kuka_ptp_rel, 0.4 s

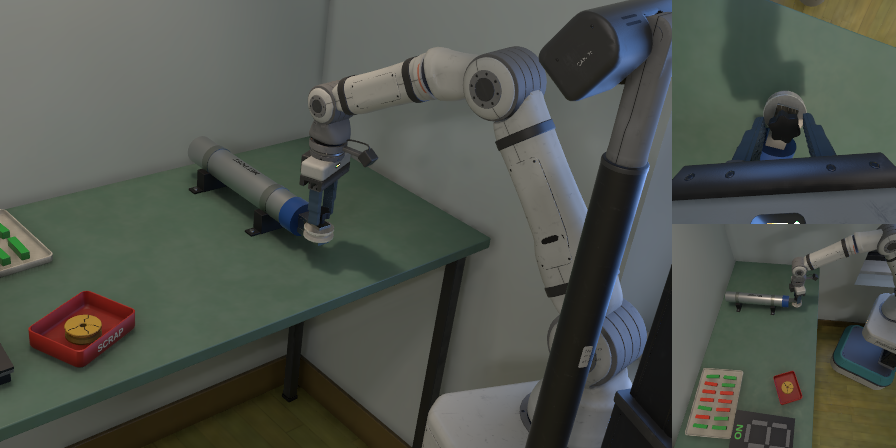R joints -27 32 87 0 61 163, 582 264 99, 0 0 -100, -70 72 0, 44. Torso joints 379. Camera -828 774 900, 82 -32 -48, -31 -95 10

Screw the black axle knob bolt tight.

PTP_REL {A1 0.00, A2 0.04, A3 -0.04, A4 0.02, A5 0.01, A6 -17.92}
